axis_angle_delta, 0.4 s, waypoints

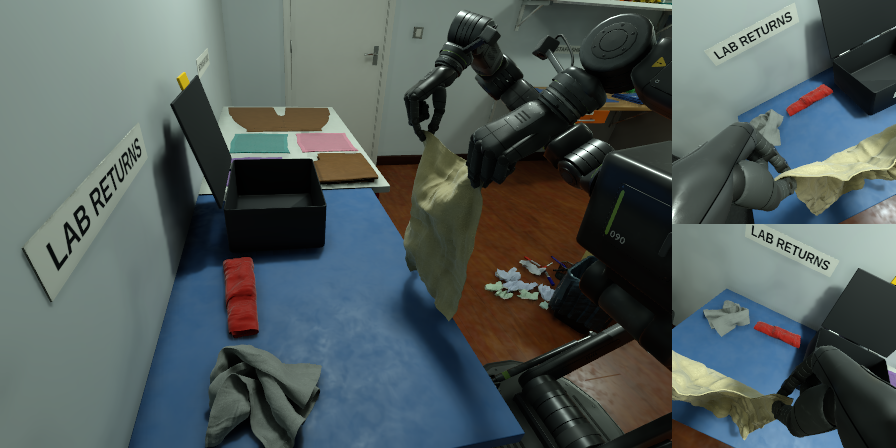R 490 -238 352, -8 28 -96, 100 0 -9, 0, tips 15 41 123, 16 55 124, 6 45 63, -10 43 56, -22 42 51. L 491 -16 350, -8 -24 -97, -100 0 8, 0, tips 16 -40 124, 17 -53 125, 7 -45 63, -10 -43 56, -22 -42 51. Base. Camera 828 437 577, -19 -82 -53, -98 19 5

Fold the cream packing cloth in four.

right position: -0.1 0.0 0.1; rotation: 0.20 0.14 -0.97 0.5; gripper: 0.0; thumb: 0.1 1.2 -0.5; index: 0.2 -1.2 -0.5; middle: 0.0 -0.1 0.1; ring: 0.0 0.0 0.0; little: 0.0 0.0 0.0
left position: -0.1 0.0 0.0; rotation: -0.97 -0.24 -0.04 0.6; thumb: 0.2 -1.5 -0.6; index: 0.3 1.5 -0.6; middle: 0.0 0.1 0.1; ring: 0.0 0.0 0.0; little: 0.0 0.0 0.0
base: 0.1 0.0 0.0
